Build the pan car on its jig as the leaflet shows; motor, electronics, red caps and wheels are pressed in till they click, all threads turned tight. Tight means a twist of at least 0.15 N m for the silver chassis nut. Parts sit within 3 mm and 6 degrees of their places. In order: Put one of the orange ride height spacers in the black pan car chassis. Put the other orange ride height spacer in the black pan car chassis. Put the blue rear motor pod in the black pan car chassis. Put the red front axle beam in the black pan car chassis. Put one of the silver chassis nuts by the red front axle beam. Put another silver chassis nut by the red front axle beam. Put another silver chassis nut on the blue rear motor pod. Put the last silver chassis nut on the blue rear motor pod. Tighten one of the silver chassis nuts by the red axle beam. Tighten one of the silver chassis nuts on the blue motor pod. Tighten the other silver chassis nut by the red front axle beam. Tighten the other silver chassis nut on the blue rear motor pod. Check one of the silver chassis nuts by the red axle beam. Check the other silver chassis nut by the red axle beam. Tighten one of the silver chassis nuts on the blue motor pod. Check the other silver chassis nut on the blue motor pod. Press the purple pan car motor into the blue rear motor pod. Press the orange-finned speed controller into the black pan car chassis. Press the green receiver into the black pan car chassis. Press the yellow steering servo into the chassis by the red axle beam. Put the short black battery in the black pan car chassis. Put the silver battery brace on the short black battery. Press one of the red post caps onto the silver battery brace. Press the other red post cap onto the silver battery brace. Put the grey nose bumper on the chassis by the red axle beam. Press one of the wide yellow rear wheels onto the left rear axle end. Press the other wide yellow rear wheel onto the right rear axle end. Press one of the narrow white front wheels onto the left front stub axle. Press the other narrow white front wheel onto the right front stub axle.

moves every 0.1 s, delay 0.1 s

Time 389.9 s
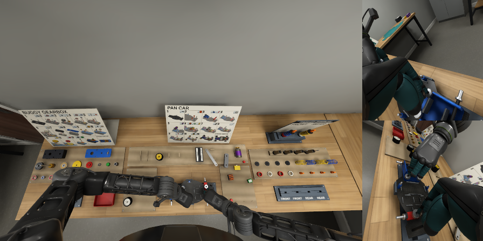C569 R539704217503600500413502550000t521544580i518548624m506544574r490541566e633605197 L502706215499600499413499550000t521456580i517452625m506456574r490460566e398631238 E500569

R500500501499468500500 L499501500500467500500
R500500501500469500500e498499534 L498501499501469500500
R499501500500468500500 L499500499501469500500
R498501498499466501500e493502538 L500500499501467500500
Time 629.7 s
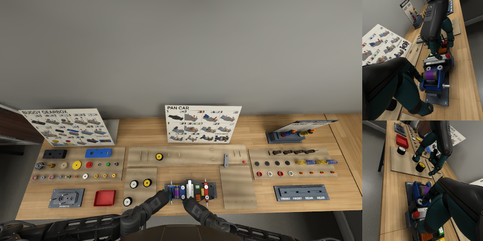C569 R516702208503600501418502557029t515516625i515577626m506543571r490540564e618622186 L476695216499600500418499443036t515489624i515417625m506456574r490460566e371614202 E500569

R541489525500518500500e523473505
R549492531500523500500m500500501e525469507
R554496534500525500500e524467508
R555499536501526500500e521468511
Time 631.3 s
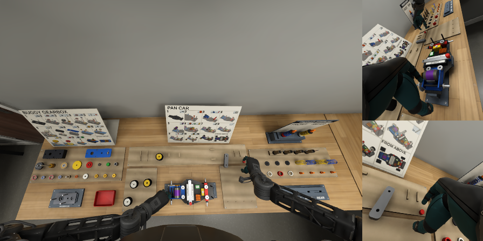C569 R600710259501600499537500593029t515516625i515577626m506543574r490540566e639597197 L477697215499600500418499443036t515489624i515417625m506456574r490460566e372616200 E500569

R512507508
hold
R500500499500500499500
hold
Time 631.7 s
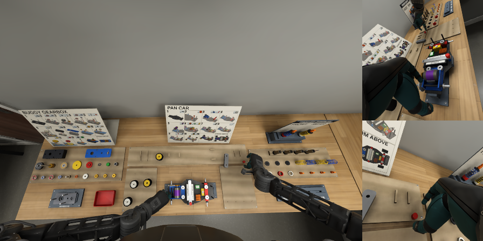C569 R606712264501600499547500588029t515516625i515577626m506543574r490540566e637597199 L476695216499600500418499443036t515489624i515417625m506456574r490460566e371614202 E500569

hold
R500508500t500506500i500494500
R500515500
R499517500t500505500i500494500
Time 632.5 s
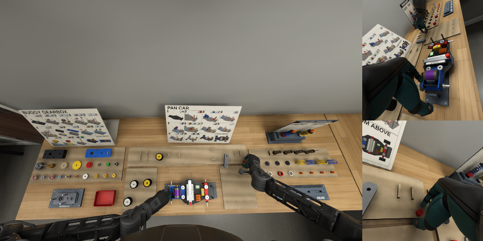C569 R606719264502600499547500588016t515525625i515568626m506543574r490540566e634604197 L476695216499600500418499443036t515489624i515417625m506456574r490460566e371614202 E500569

R499501499500500500500t500506500i501493500
Rt500505499i501492499
Rt500506499i501492499
Rt500505500i501493500
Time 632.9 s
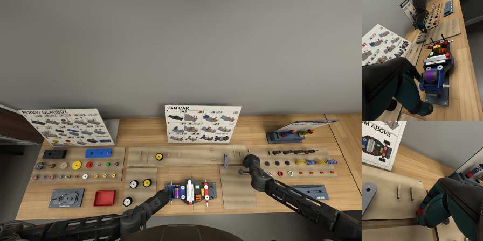C569 R606720263502600500546499589008t515530625i515563626m506543574r490540566e635606196 L477697215499600500418499443036t515489624i515417625m506456574r490460566e372616200 E500569

Rt500501500i500497499
Rt500504498i501494497m500500499r500500499
Rt501509497i502490496m500500497r500500497
Rt501508497i501493497
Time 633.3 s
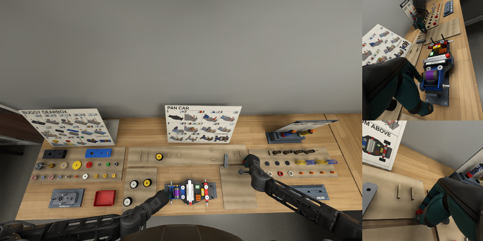C569 R606721263502600500546499589004t515532625i516559625m506543574r490540566e635606196 L477697215499600500418499443036t515489624i515417625m506456574r490460566e372616200 E500569

Rt501505499i501497499m500500497r500500497
Rt500503499i500498499m500500497r500500497
Rm500500497
Rm500500497r500501498
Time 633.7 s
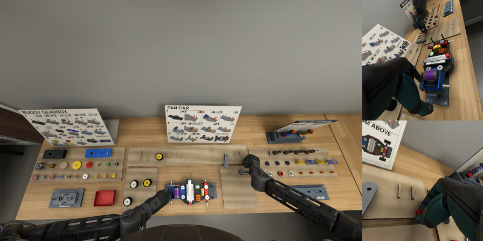C569 R606719263502600500547499588004t515533624i516558625m507543571r490540562e634604197 L476695216499600500418499443036t515489624i515417625m506456574r490460566e371614202 E500569

Rt501504499
hold
hold
hold
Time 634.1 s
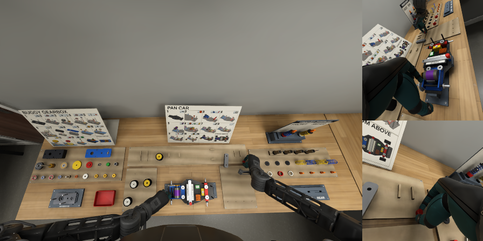C569 R606719263502600499547500588004t515532624i516559625m507544568r490541560e634604197 L476695216499600500418499443036t515489624i515417625m506456574r490460566e371614202 E500569

R495489499500497500500
R488478496500493500500
R473472491500485500500
R457473486500478500500
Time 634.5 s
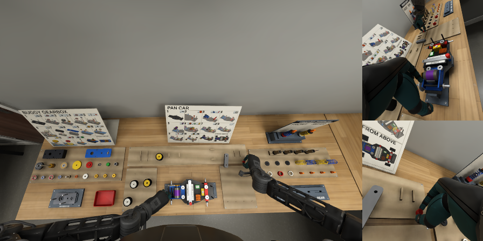C569 R603715262502600500540499592004t515532624i516559625m507544568r490541560e636602197 L477697215499600500418499443036t515489624i515417625m506456574r490460566e372615200 E500569

R447475484500473500500
R445477483500471500500t500505499i500496499
R445480482500470500500t501506499i501495499m500500499
R443484481500470501500t500507498i501494498m500501498r500501499
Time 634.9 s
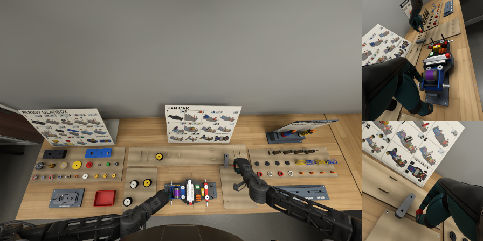C569 R580703256503600500502500600004t515533624i516559625m507544568r490541560e638595199 L476695216499600500418499443036t515489624i515417625m506456574r490460566e371614202 E500569

R441490482500469501500i501492498m500501498r500501498
R441495482500469501500i501494498m500501498
R441498482500469500500t501507498i501493498m500500498r500500498
R441499481500469500500t501506498i501494498
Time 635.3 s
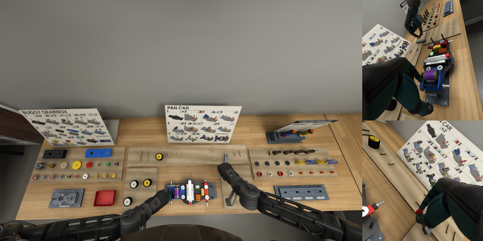C569 R558700249502600500463501593004t515533624i516559625m507545565r490542558e635600198 L476695216499600500418499443036t515489624i515417625m506456574r490460566e371614202 E500569

R441500482500468500500t501505499i501495499e484530515
R442501482500468501500t501506498i501494498
R445502483500470501500t501507498i501493498
R449505483499473500500t501508498i501492498m500500499r500501500
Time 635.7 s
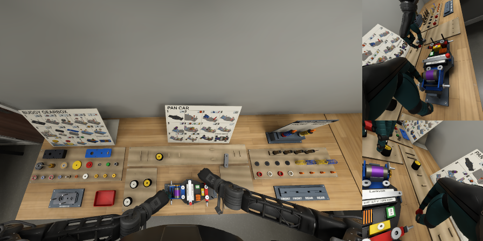C569 R530700241502600501423501563004t515533624i516558625m507545564r490542557e629613203 L476695216499600500418499443036t515489624i515417625m506456574r490460566e371614202 E500569

R461508487499479500500t501509498r499501499
R473509492500485500500i501491497
R488507496500492500500t501509498
R496503499t500506499i501493498
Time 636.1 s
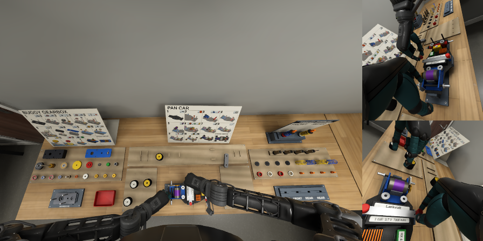C569 R516704236502600500408502540003t515533624i516558625m507545563r489543556e620624211 L476695216499600500418499443036t515489624i515417625m506456574r490460566e371614202 E500569

Rt500504499i500496499m500500501r501499501
Rm500500503r501499503
hold
R501502500m500500503r500499502
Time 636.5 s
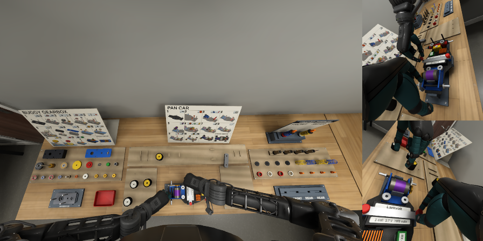C569 R515704236502600500408502539004t515533624i516559626m507544565r490542558e619625212 L476695216499600500418499443036t515489624i515417625m506456574r490460566e371614202 E500569

R501504501
R500508501
R500509501
R500507499
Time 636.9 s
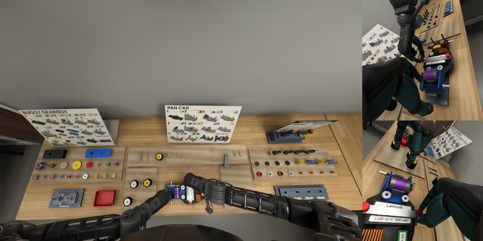C569 R515706236502600500408502539004t515533624i516559626m507544567r490541559e619625212 L476695216499600500418499443036t515489624i515417625m506456574r490460566e371614202 E500569

hold
hold
Rt501505499r500500501
Rt501503499i501497499
Rt500501500i500499500r500501500
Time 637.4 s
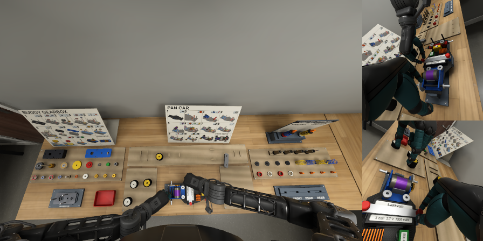C569 R515708236502600500408502539004t515533624i516559626m507544567r490541559e618625211 L476695216499600500418499443036t515489624i515417625m506456574r490460566e371614202 E500569

Rt500499500i500501500r500500499
Rt500497500i499503500
Rt500495500i499505500
Rt500494500i499508500m500500502r500499503
Rt500497500i500505500r500499505
Rm499500502r500499505
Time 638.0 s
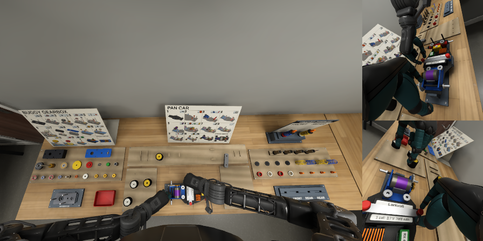C569 R516708236502600500408502540010t515529624i515563626m507545567r490541559e618625211 L476695216499600500418499443036t515489624i515417625m506456574r490460566e371614202 E500569

R500499501m499500502r500500504
R500494501m500500502
R501489500m500500502
R501488500m500500502
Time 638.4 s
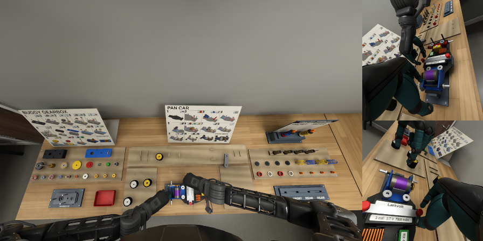C569 R515707236502600500408502540014t515527624i515567626m506544571r490540565e618625212 L476695216499600500418499443036t515489624i515417625m506456574r490460566e371614202 E500569

R499491500m500500502
R494494502
R489498503m500500501
R488500504499500500500m500499501
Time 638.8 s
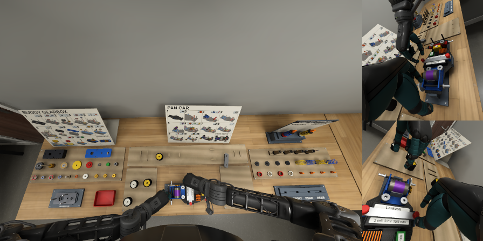C569 R515703236502600500408502540014t515527624i515567626m506544573r490541566e619625212 L476695216499600500418499443036t515489624i515417625m506456574r490460566e371614202 E500569

R491501503
R495501502
R499503500
R500505500
